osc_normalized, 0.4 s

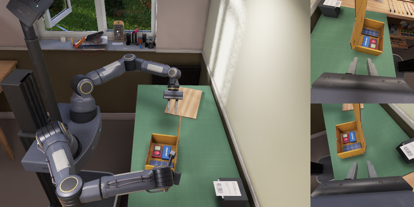R 586 -267 180, 12 62 -78, 98 -21 -1, 28. L 588 169 174, 2 -64 -77, -99 -9 5, 28. Base. Camera 560 -904 1078, -5 78 -62, 100 9 2

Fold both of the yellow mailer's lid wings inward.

[0.137, 0.146, -0.006, 0.095, -0.022, 0.207, 0.50, 0.234, -0.096, 0.025, -0.067, -0.060, -0.190, 0.49, 0.000, 0.000, 0.000]
